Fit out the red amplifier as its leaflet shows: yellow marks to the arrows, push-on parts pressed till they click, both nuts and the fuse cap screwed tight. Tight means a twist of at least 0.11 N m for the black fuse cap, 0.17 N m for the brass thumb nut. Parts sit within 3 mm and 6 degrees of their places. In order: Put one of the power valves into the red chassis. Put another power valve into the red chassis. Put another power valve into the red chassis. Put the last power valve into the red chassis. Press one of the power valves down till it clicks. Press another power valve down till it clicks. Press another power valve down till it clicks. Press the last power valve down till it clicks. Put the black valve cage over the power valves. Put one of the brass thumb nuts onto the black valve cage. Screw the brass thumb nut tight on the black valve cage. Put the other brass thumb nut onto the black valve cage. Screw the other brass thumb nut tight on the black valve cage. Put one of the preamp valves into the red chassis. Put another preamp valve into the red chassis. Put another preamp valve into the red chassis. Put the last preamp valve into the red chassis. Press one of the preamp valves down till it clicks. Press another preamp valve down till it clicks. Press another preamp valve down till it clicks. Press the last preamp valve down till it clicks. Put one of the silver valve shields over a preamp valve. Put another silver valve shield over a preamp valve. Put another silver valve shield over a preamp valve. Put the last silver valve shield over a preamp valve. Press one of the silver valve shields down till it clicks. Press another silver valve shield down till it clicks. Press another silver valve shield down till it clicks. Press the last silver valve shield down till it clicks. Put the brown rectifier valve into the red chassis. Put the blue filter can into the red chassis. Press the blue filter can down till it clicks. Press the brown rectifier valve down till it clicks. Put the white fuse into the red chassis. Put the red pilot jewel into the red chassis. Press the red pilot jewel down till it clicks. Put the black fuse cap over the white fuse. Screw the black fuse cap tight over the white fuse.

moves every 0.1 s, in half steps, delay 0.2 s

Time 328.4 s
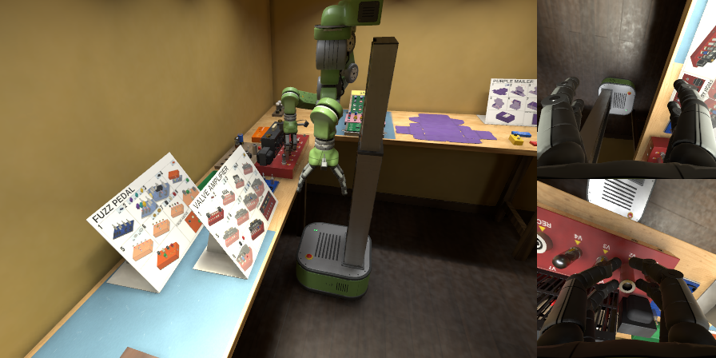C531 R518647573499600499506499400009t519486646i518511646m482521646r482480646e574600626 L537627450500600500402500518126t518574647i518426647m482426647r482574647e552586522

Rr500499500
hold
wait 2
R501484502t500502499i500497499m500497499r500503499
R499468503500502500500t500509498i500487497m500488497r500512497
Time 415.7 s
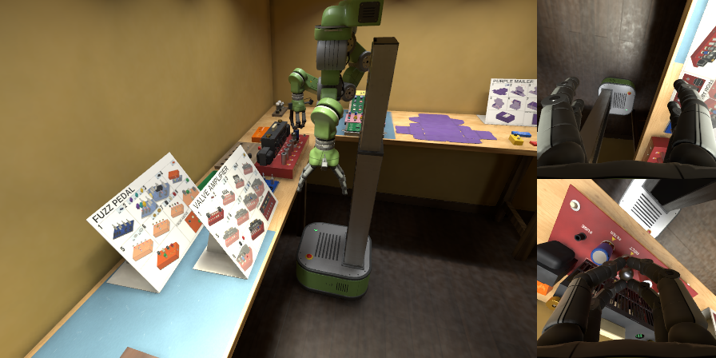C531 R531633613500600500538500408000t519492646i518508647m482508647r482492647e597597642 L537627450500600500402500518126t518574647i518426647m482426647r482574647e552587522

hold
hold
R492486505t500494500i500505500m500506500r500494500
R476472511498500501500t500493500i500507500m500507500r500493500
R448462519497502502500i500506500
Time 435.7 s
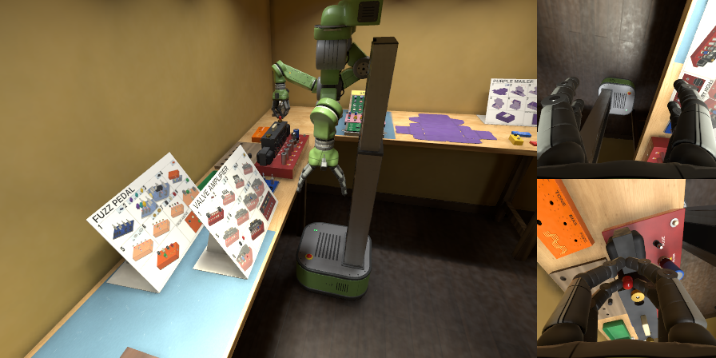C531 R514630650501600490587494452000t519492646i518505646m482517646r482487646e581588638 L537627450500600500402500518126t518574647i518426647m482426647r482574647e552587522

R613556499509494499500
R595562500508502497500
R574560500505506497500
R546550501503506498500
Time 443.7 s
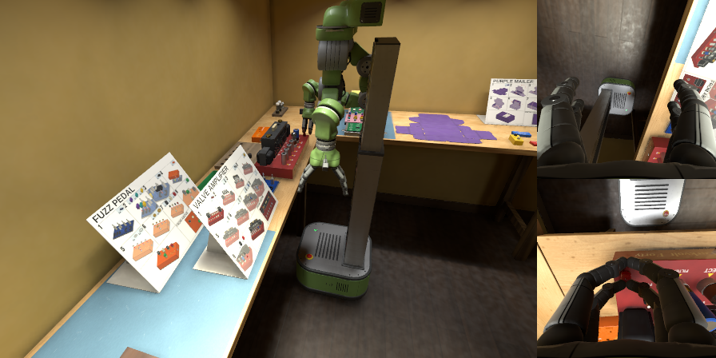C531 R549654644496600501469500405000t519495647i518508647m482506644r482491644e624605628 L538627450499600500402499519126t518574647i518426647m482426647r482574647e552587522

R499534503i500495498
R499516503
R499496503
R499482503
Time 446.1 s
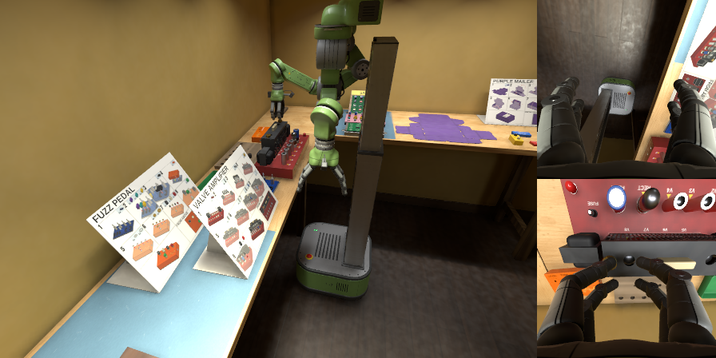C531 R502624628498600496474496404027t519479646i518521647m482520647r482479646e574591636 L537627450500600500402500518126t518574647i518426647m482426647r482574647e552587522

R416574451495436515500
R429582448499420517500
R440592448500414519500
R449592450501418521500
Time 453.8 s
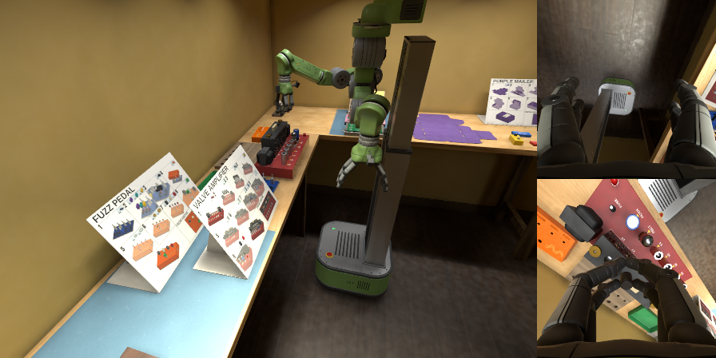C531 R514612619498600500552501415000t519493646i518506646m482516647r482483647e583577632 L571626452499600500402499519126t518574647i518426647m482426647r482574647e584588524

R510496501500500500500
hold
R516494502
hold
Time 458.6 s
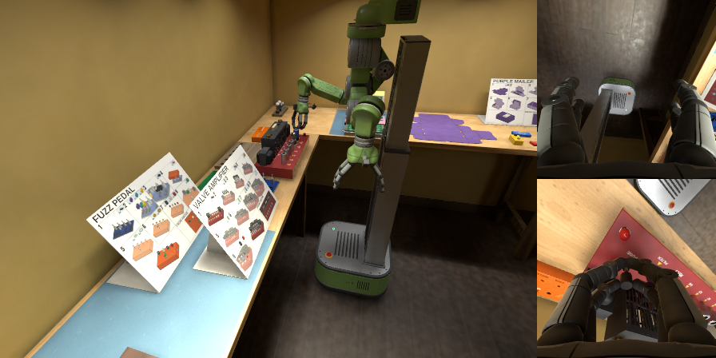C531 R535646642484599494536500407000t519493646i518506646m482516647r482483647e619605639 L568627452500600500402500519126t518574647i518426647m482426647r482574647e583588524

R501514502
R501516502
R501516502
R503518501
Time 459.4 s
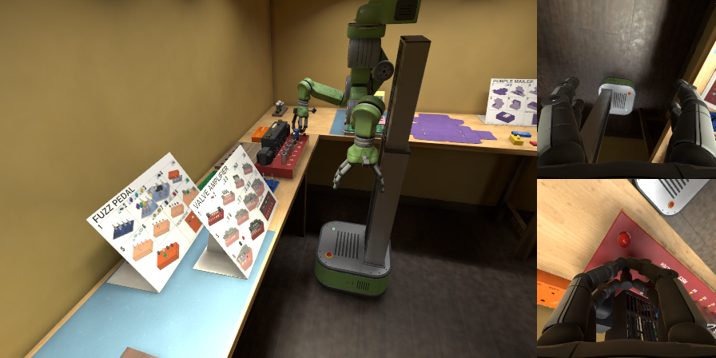C531 R535652642484598492536499407000t519493646i518506646m482516646r482483647e620606638 L568627452500600500402500519126t518574647i518426647m482426647r482574647e583588524

hold
Rt500500499i500500499m500497499r500503499
Rt500493500i500507500m500501499r500500499
Rt500487501i500514501m500505500r500496500
Rt500487501i500515501m500506500r500495500
Rm500506501
Rt500496500m500503500
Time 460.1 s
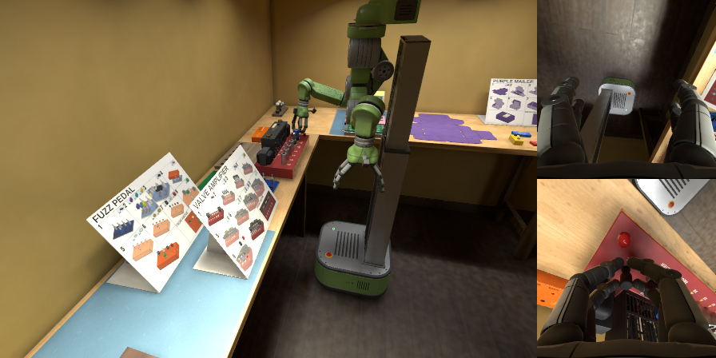C531 R535652642484598492536499407008t519487646i518511646m482517646r482482646e620606638 L568627452500600500402500519126t518574647i518426647m482426647r482574647e583588524

hold
hold
hold
R501488502
R501476502
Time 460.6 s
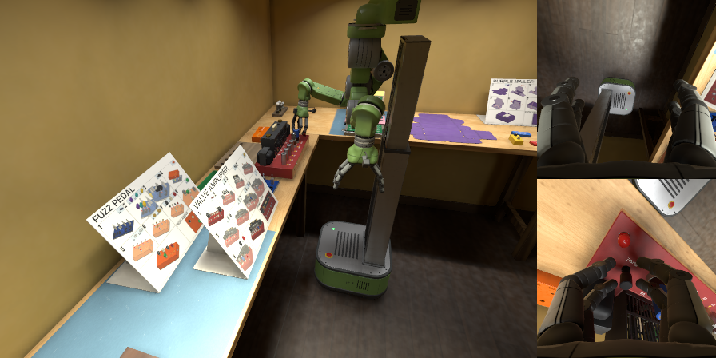C531 R535652642484598492536499407028t519478647i518522647m482522646r482478647e620606638 L568627452500600500402500519126t518574647i518426647m482426647r482574647e583588524

R501480502
hold
hold
hold
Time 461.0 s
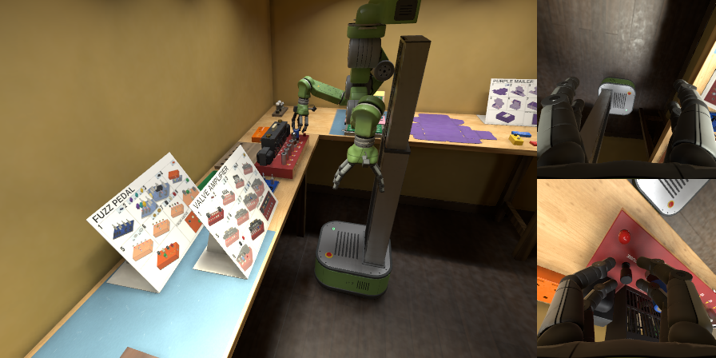C531 R535649642484598492536499407028t519478647i518522647m482522646r482478647e620606638 L568627452500600500402500519126t518574647i518426647m482426647r482574647e583588524

R499498503502480499500t500505500i500495500m500496500r500505500
R497494507503458498500
R493490512503434498500t500505500i500495500m500496500r500505500
R491490513503420498500t500505500i500495500m500496500r500505500
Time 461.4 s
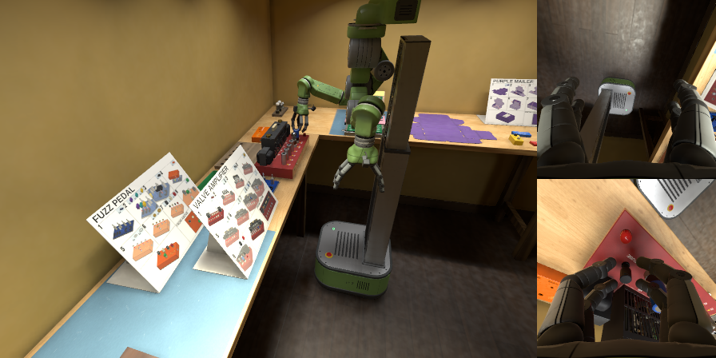C531 R535648642484598492541499409027t519479647i518521647m482522646r482478647e619605638 L568627452500600500402500519126t518574647i518426647m482426647r482574647e583588524

R493490512503428498500t500505500i500495500m500496500r500505500
R497492509502446499500t500505500i500495500m500496500r500505500
R499496506502470499500t500505500i500495500m500496500r500505500
Rt500505500i500495500m500496500r500505500
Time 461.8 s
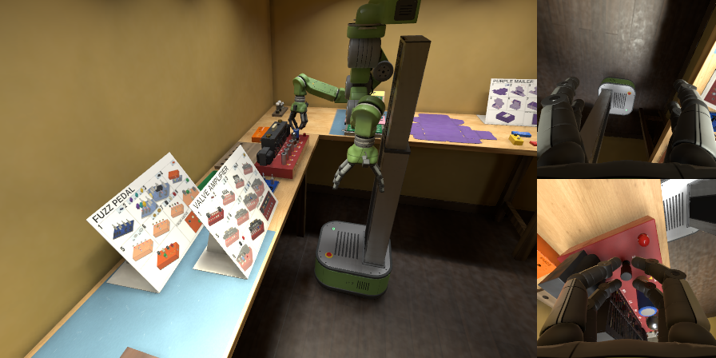C531 R534646644492599488583500444012t519486647i518514647m482516646r482485647e613602639 L568627452500600500402500519126t518574647i518426647m482426647r482574647e583588524

Rt500505500i500495500m500496500r500505500
Rt500505500i500495500m500495500r500505500
Rt500504500i500495500m500495500r500505500
Ri500496500m500495500r500505500
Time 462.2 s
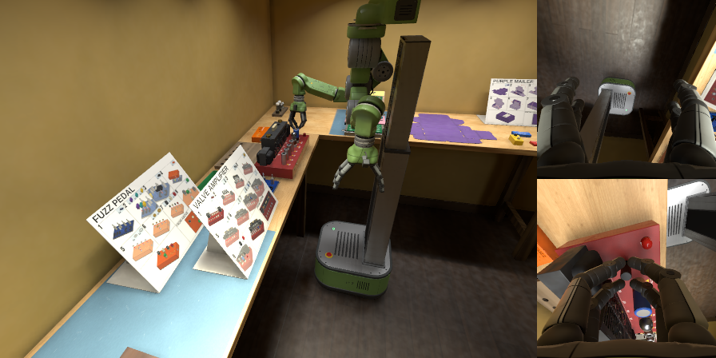C531 R534646644494599488587500451001t519492647i518509647m482512646r482491647e612601640 L568627452500600500402500519126t518574647i518426647m482426647r482574647e583588524

Rm500495500
Rt500503499i500495498m500497499r500504499
Rt500504498i500494497m500496498r500505497
Rm500497498r500504497
Rt500504498r500504498
R501502502
R499518503
R501532502500508500500e506508498
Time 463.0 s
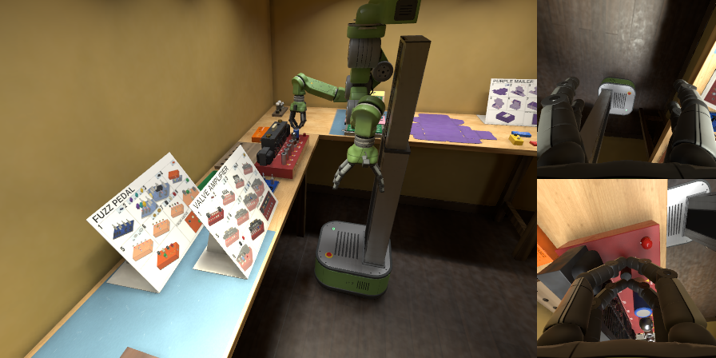C531 R534646644493599488587500451000t519494647i518507647m482508646r482495646e612601640 L568627452500600500402500519126t518574647i518426647m482426647r482574647e583588524

R508526497500548500500i500495498m500496499e521510496
R515520490499592498500
R516520485499616498500
R512520482501622497500
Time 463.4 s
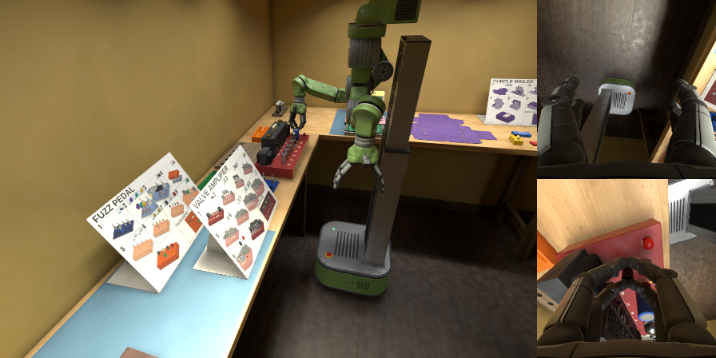C531 R533648644491599489580500440000t519494647i518507647m482508646r482496646e613601639 L568627452500600500402500519126t518574647i518426647m482426647r482574647e583588524

R507520481500622496500m500497499
R505516482500614496500t500503498i500496498
R502500489500574496500
R503486498498522497500m500497500
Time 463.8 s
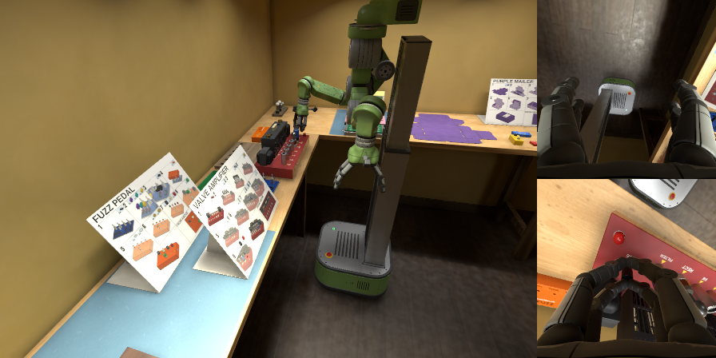C531 R535648642484599497519500402000t519494647i518507647m482507646r482495646e619606639 L569627452500600500402500519126t518574647i518426647m482426647r482574647e583588524

R501484509498458497500r500503499
R502488518499408498500
R500496522500384500500t500502499
R494498520500380500500
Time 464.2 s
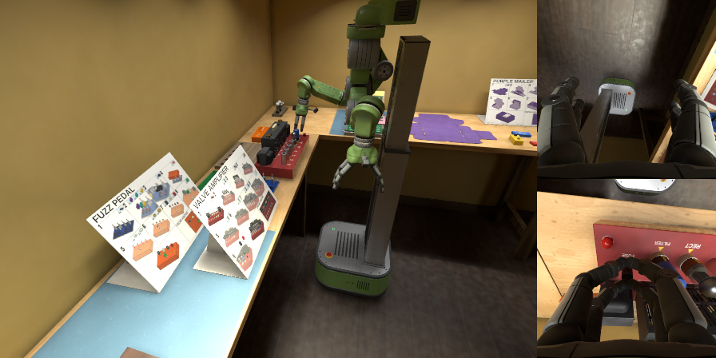C531 R536647640486599502481500402000t519494646i518507647m482508646r482495646e618606639 L568627452500600500402500519126t518574647i518426647m482426647r482574647e583588524

R490500518500380500500
R488504515501388502500
R491520508499428503500
R498532504500480500500
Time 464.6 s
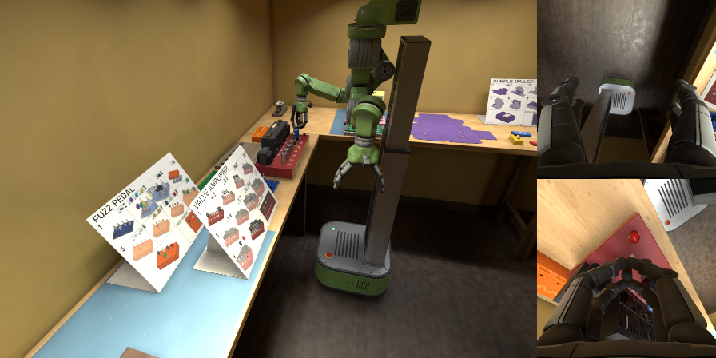C531 R535646644491599490567499426000t519494646i518507647m482508647r482495646e614602639 L568627452500600500402500519126t518574647i518426647m482426647r482574647e583588524

R508524497500544500500
R518522491502592499500e538516492
R516520485501616497500
R512520482500622496500
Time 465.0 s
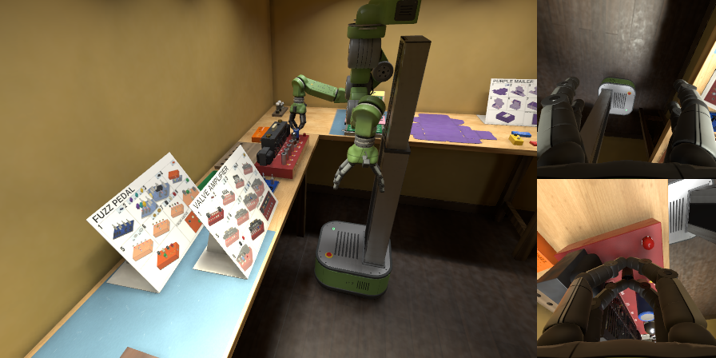C531 R533648644491599488580500440000t519494646i518507647m482508646r482496646e613602639 L568627452500600500402500519126t518574647i518426647m482426647r482574647e583588524

R510520482500622496500
R505516482500614496500
R504502488500574496500m500498500
R503486498500522496500r500503500
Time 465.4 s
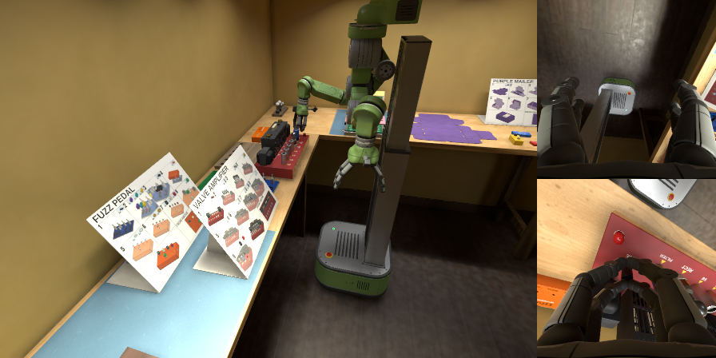C531 R535648641485599498508500400000t519494646i518507647m482508645r482495645e619605639 L569627452500600500402500519126t518574647i518426647m482426647r482574647e583588524

R502484511501460497500
R502488518500410500500r500503499
R499496520498386501500m500497499
R496500519500380500500
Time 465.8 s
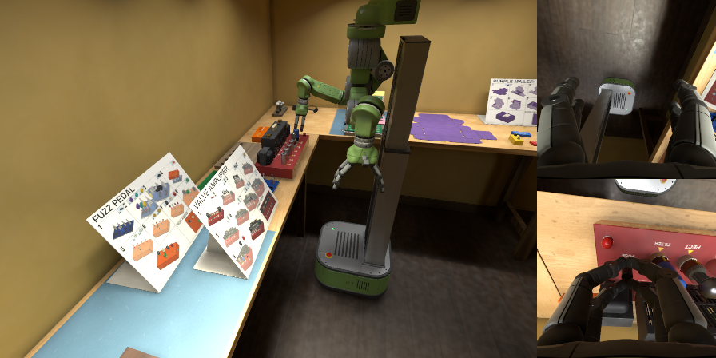C531 R536647640486599502482500402000t519494646i518507647m482508646r482495646e618605639 L568627452500600500402500519126t518574647i518426647m482426647r482574647e583588524

R490500518500378500500
R486502516500386500500
R489518509501428502500i500497499
R498534501501480502500
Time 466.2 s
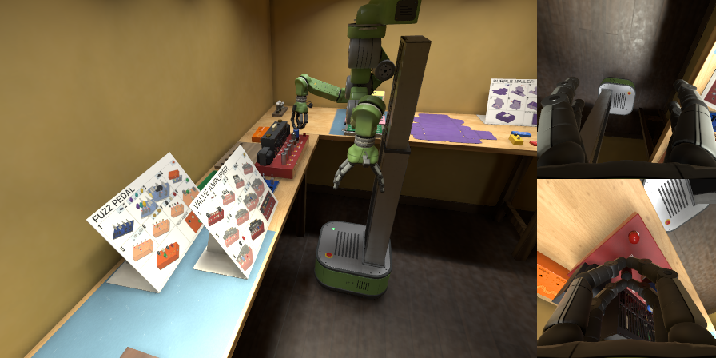C531 R535646644490599490567499426000t519494646i518507647m482508646r482495647e615601639 L568627452500600500402500519126t518574647i518426647m482426647r482574647e583588524

R509526496500544500500
R518522491500592500500e536516493
R517522486501616497500e541520493 Le500498500
R514520481500622496500
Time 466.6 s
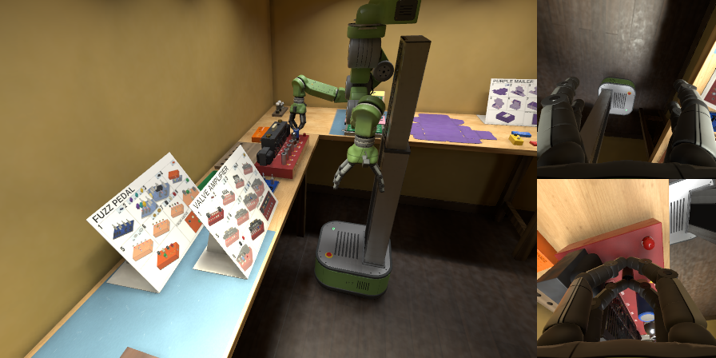C531 R533648645492599488584500446000t519494646i518507647m482508645r482496645e613601639 L568627452500600500402500519126t518574647i518426647m482426647r482574647e583588524

R509520480500624496500
R505518482500616496500
R504502488500574496500
R503486498500522496500m500498500
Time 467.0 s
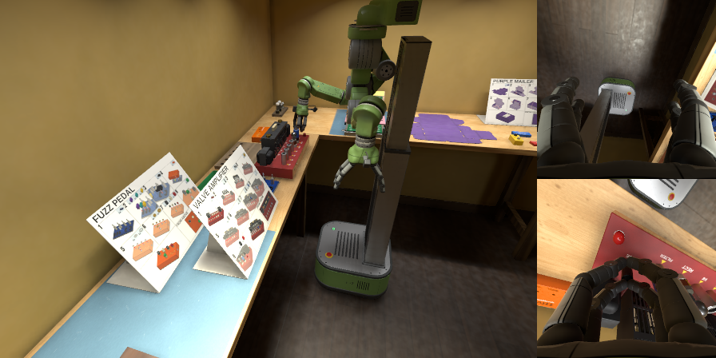C531 R535649642485599497519500402000t519494646i518507647m482507645r482495645e619605639 L569627452499600500402500519126t518574647i518426647m482426647r482574647e583588524

R501484509499458498500
R500490519500408500500
R500498522500386500500m500497499
R497498521500380500500
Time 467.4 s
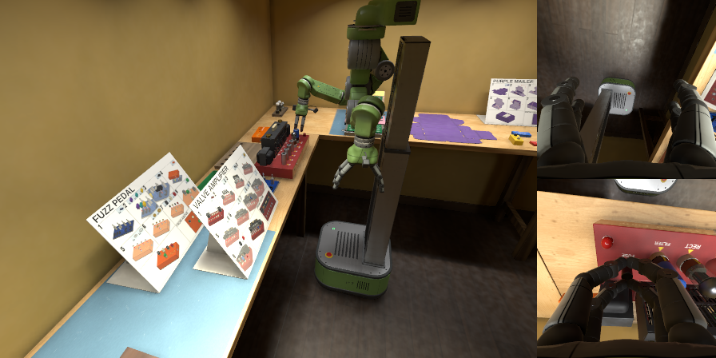C531 R535647640486599501489500401000t519494646i518507647m482508646r482495646e619604639 L568627452500600500402500519126t518574647i518426647m482426647r482574647e583588524

R490500518500378500500
R485504514500386500500
R491518508500428500500
R498532504501480502500
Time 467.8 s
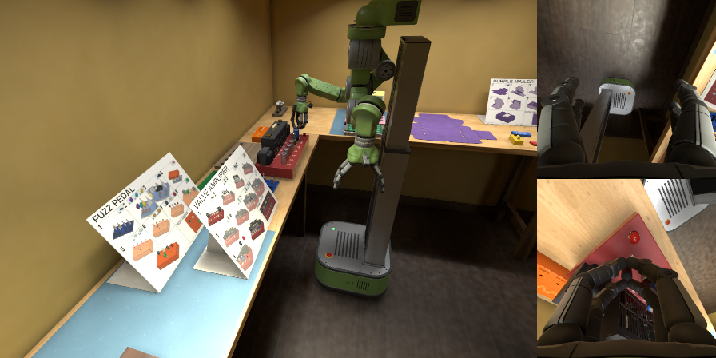C531 R535646644490599490567499426000t519494646i518507647m482508646r482495646e615601639 L568627452500600500402500519126t518574647i518426647m482426647r482574647e583588524

R509526496501544502500r500504499e526510495
R517522489502592499500r500502500
R516522485501618497500
R514522481500622496500
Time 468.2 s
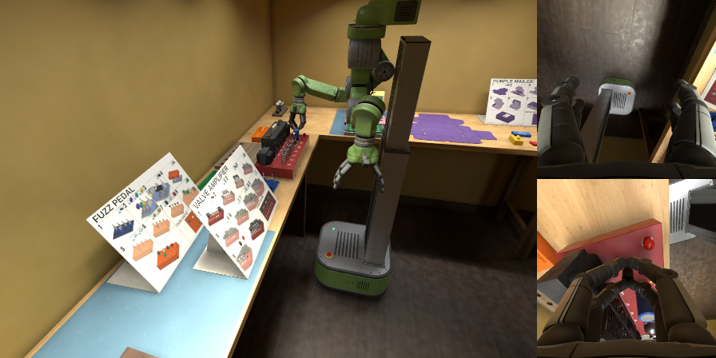C531 R533649644491599488580500440000t519494646i518507647m482509645r482496645e613600639 L568627452500600500402500519126t518574647i518426647m482426647r482574647e583587524

R509522480500622496500
R504518481500614496500
R504502488500574496500
R502488496500522496500
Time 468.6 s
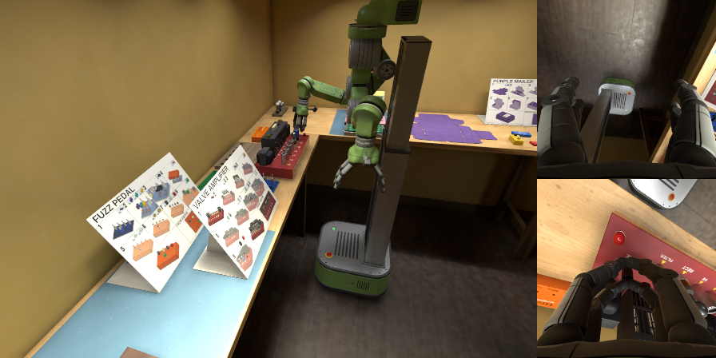C531 R535649642485599497519500402000t519494646i518507647m482508645r482495645e619604639 L569627452500600500402500519126t518574647i518426647m482426647r482574647e583587524

R501486509499458498500i500496498
R502490518499410498500
R501496521500386500500
R496498519498380501500
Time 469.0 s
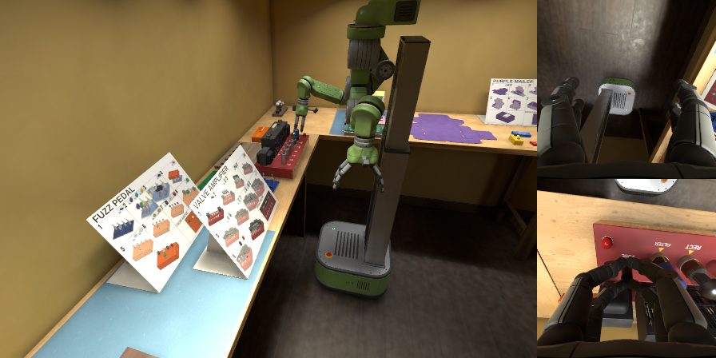C531 R535647640486599503482500402000t519494646i518507647m482508646r482495647e619604639 L568627452500600500402500519126t518574647i518426647m482426647r482574647e583588524

R489498519498378501500
R486500516501388502500
R489500509501428502500
R498500504500472500500
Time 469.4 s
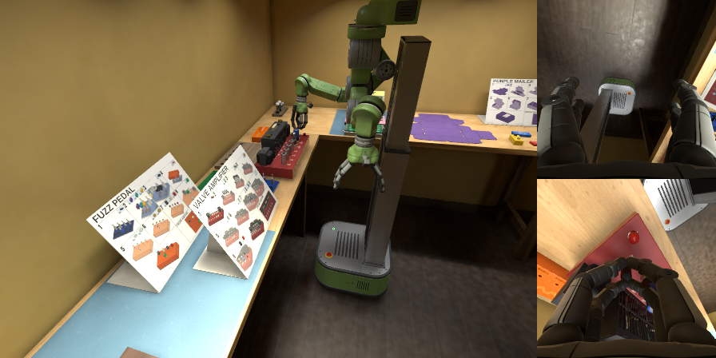C531 R535647643489599491559499419000t519494646i518507647m482508646r482495647e615600639 L568627452500600500402500519126t518574647i518426647m482426647r482574647e583587524

hold
hold
R503500501501500502500
hold
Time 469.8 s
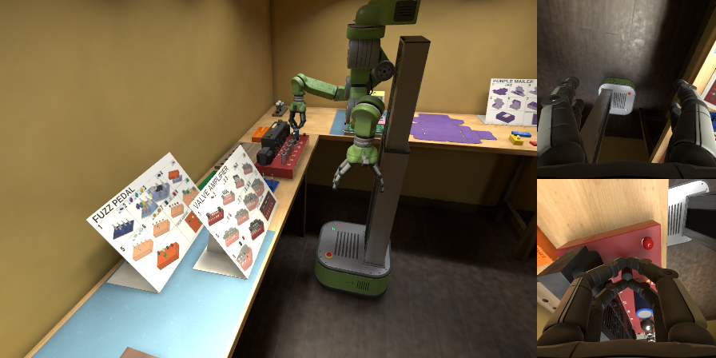C531 R533647645494599487587499451000t519494646i518507647m482508646r482495647e612598640 L568627452500600500402500519126t518574647i518426647m482426647r482574647e583587524

R501508502
R501526502
R503528498500526500500m500496499e512506497
R512520492499572498500m500496499
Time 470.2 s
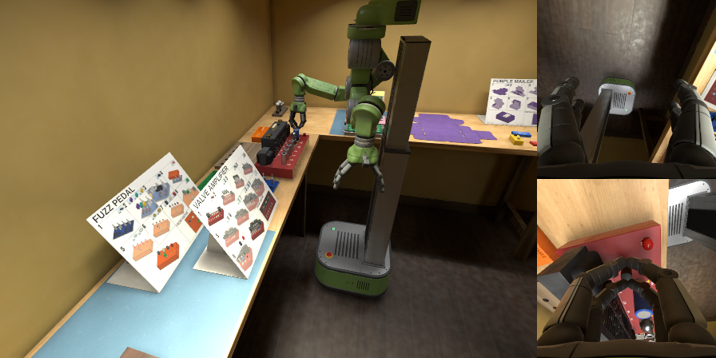C531 R533647645493599488587500451000t519494646i518507647m482508646r482495647e612599640 L568627452500600500402500519126t518574647i518426647m482426647r482574647e583587524

R516520487501608497500i500497499
R515520483501620497500
R511520481501622497500m500497500
R507518481500620496500
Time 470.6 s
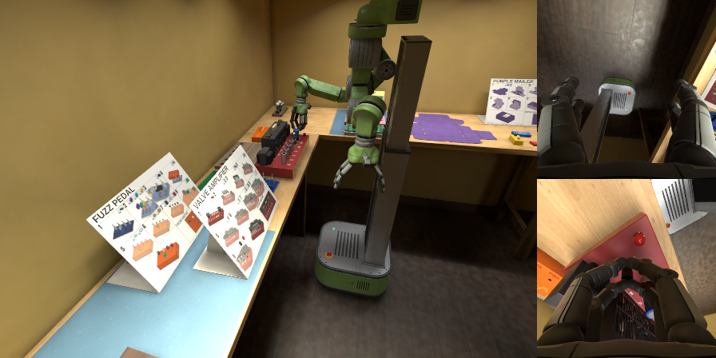C531 R534649644489599490567500425000t519494646i518507647m482508646r482496646e617601639 L569627452500600500402500519126t518574647i518426647m482426647r482574647e583587524

R503508486498596497500
R503490493498550497500r500502500
R502482503500488496500
R500486514499430498500
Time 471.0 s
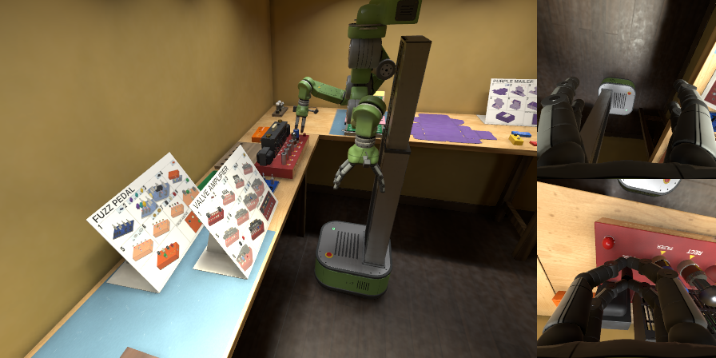C531 R536649640485599503482500402000t519494646i518507647m482508646r482495646e620604639 L568627452500600500402500519126t518574647i518426647m482426647r482574647e583587524

R500496519500394500500
R499498520500382500500
R491498520500378500500
R488500518500380500500e466470506 Le500502500
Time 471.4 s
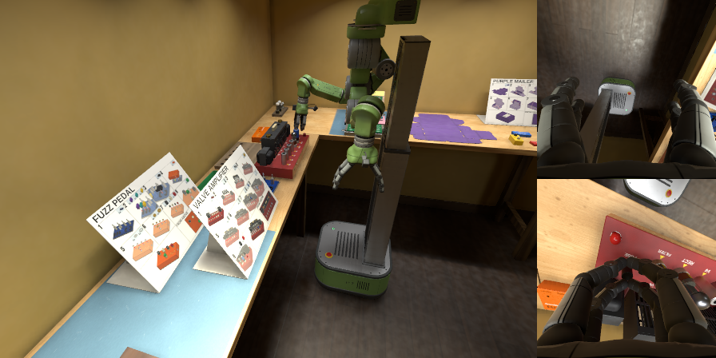C531 R536647642486599497519499402000t519494646i518507647m482508646r482495647e619602639 L568627452500600500402500519126t518574647i518426647m482426647r482574647e583587524

R489510512501406502500
R494528506501452502500
R504532500500512500500
R513522494500570500500
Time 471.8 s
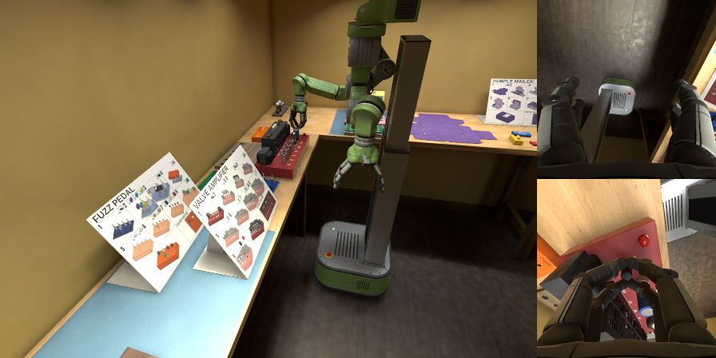C531 R533647644493599488584500446000t519494646i518507647m482508646r482495647e613597639 L568627452500600500402500519126t518574647i518426647m482426647r482574647e583587524

R517520486501608497500
R515520483501622497500
R511520481500622496500
R507520481500622496500
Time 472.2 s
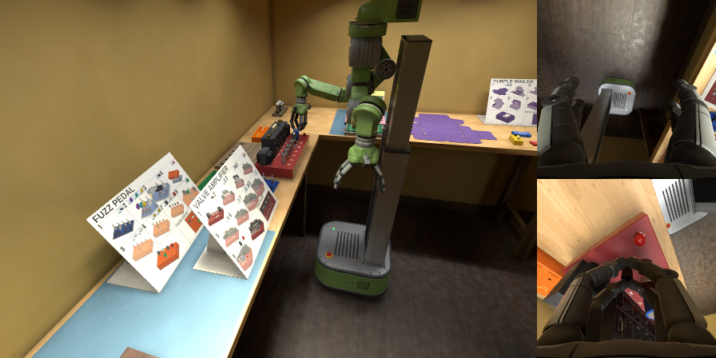C531 R535649643488599491559500419000t519494646i518507647m482508646r482495646e617600639 L569627452499600500402500519126t518574647i518426647m482426647r482574647e583588524

R505510485500596496500
R503492493500552496500
R502484503498490497500
R501486513499430498500r500503499
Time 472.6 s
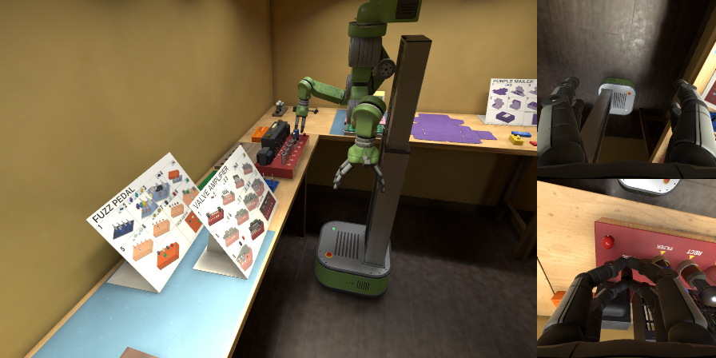C531 R536649640485599502489500401000t519494646i518507647m482508646r482495646e620604639 L569627452500600500402500519126t518574647i518426647m482426647r482574647e583588524

R501494521500394500500
R498498523501382502500
R493498519501380502500
R488500515500380500500
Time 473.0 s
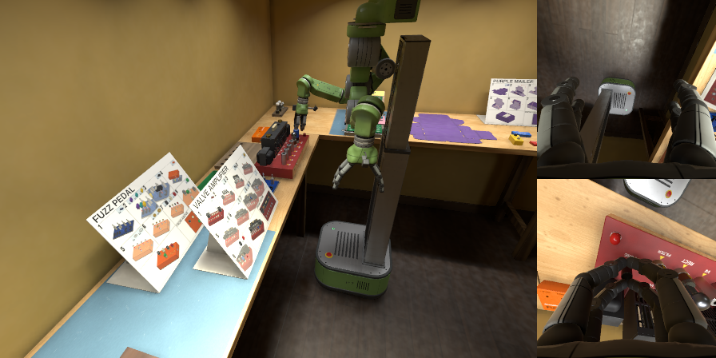C531 R535647642487599497519499402000t519494646i518507647m482508646r482495646e619602639 L568627452500600500402500519126t518574647i518426647m482426647r482574647e583588524

R489510512500406500500
R493528507500452500500
R503530501501512502500
R515522493500570500500
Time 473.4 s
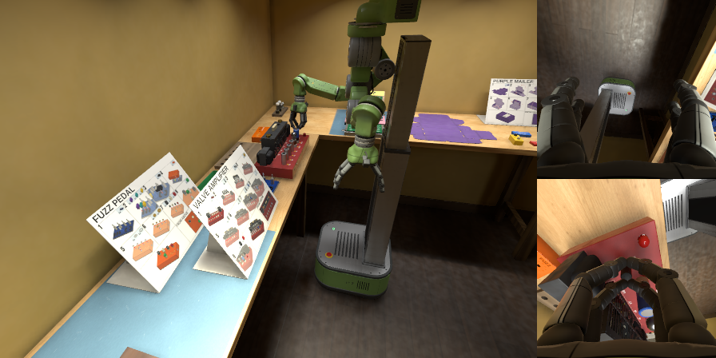C531 R534647644493599488584499445000t519494646i518507647m482508646r482495646e613598639 L568627452500600500402500519126t518574647i518426647m482426647r482574647e583588524

R517522486501608497500
R515520483501620497500
R511520481501622497500m500497500
R507520481500624496500i500496499
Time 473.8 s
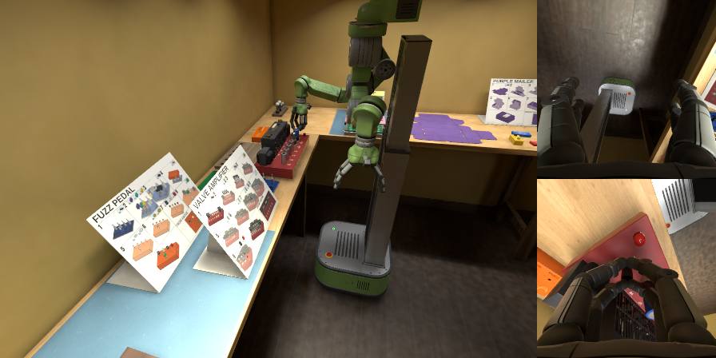C531 R534649644489599490567500426000t519494646i518507647m482508645r482495645e617601639 L569627452500600500402500519126t518574647i518426647m482426647r482574647e583588524

R505510485500596496500
R503492493500550496500
R502484503498490497500
R501486513499430498500
